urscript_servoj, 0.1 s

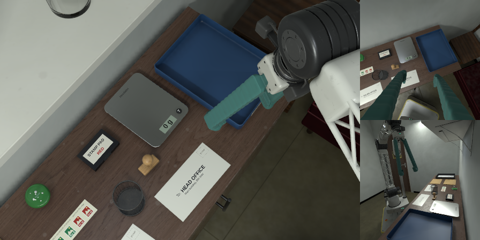R joints -17 0 84 2 83 0, 674 201 341, 19 9 -98, 30 -95 -3, 110. Torso joints 119. Camera 307 395 1220, 38 -5 -93, -13 -99 1
servoj([-0.2951, 0.0077, 1.4679, 0.0330, 1.4509, -0.0026])
rq_move(107)
set_torso([0.119])

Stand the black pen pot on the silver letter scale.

servoj([-0.3500, -0.0474, 1.5913, 0.0720, 1.3079, -0.0414])
rq_move(113)
